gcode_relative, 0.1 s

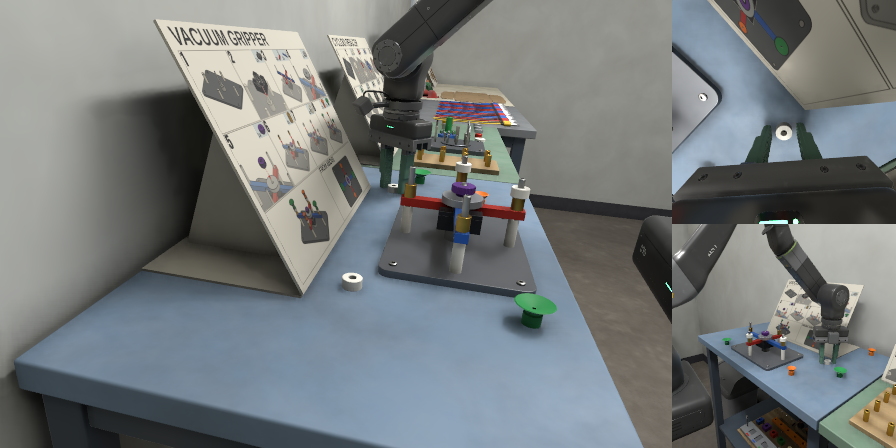R 574 -133 15, 0 0 -100, 84 -54 0, 35. Camera 426 703 257, 27 -89 -36, -95 -31 5

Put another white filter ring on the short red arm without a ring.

G91 G1 X0.0 Y0.0 Z0.0 A0.0 B0.0 C0.0 S13.8
